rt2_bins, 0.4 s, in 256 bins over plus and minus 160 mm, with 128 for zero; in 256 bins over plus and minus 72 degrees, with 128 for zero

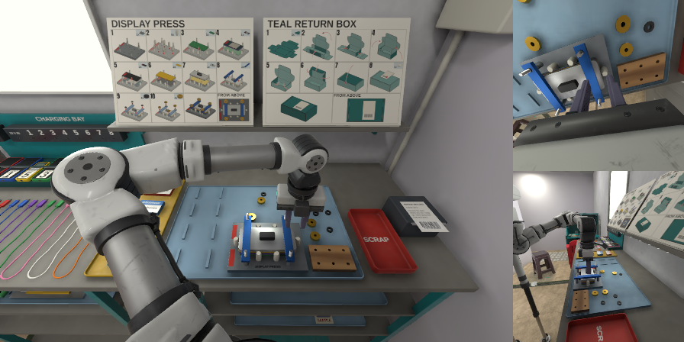R 611 -106 106, 0 0 -100, -7 -100 1, 30. Base. Head 0 38. Camera 256 0 563, 79 0 -62, 0 -100 0

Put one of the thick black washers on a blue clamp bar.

0 154 62 130 128 128 81 185 128 128 128 128 128
